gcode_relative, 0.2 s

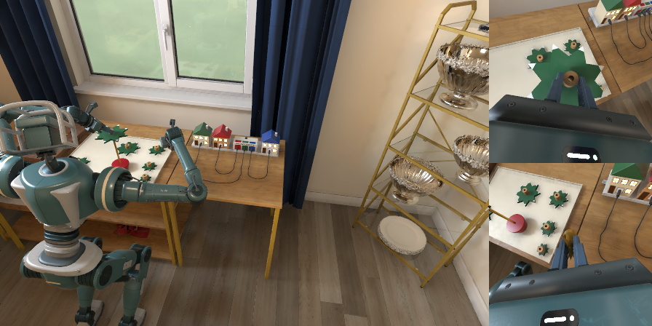R 456 -302 229, 57 35 -75, 53 -85 1, 12. L 475 34 267, 57 -37 -73, -54 -84 0, 27. Base. Camera -747 -815 1147, 77 8 -63, 14 -99 4

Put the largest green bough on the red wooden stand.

T1 G91 G1 X0.0 Y0.0 Z0.0 A0.0 B0.0 C0.0 S0.0
T2 G91 G1 X0.1 Y-0.2 Z-3.9 A0.0 B0.0 C0.0 S17.8
